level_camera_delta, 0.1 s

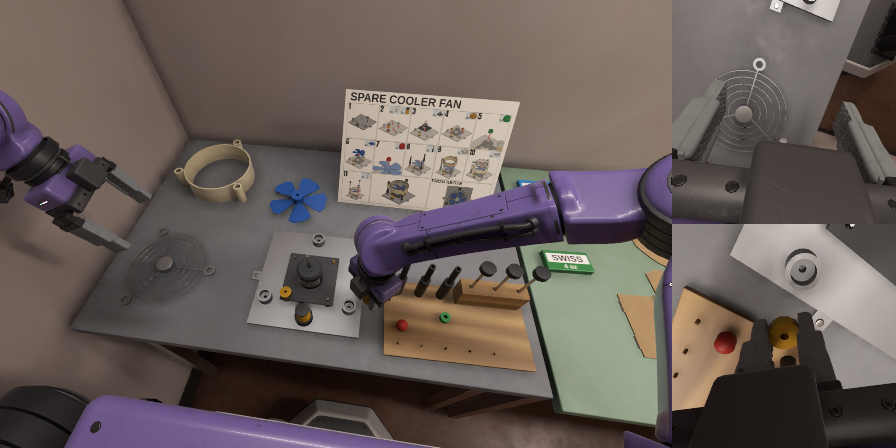R 71 611 253, 0 100 0, -59 0 81, 24. L -348 408 308, 38 93 1, 3 -1 -100, 94. Base. Head 8 54. Camera 681, 0 81 59, 100 0 0

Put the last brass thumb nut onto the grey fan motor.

R483497519501435500494 L500500500
